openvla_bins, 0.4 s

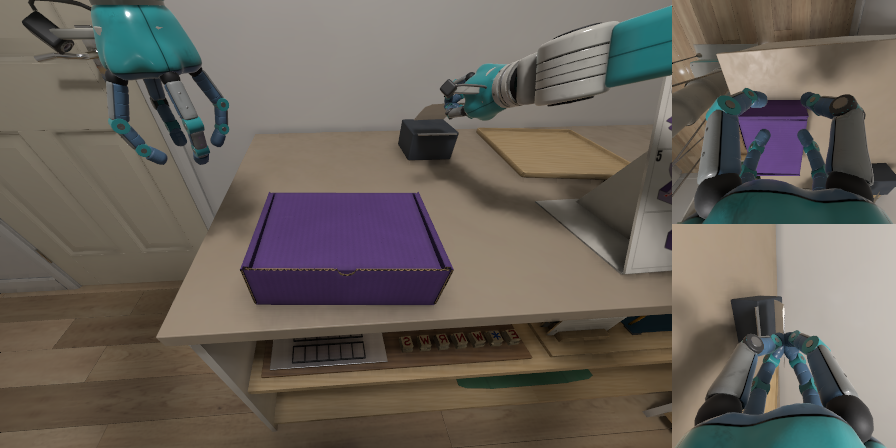R 233 -242 483, -21 -28 94, 67 -74 -7, 0, tips 0 -6 123, 6 0 123, 0 6 122, -6 0 123. L -179 -96 293, 0 75 66, -70 -47 53, 52, tips 0 33 123, 33 0 123, 0 -33 123, -33 0 123. Base. Head 0 41. Camera 306, 0 -75 -66

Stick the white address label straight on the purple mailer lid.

98 158 87 133 130 130 0 128 128 128 128 128 128 128 128 128 128 128 128 128 128 128 128 128 128 106 128 128 128 128 128 128 128 128 128 128 128 128 128 128 128 128 128
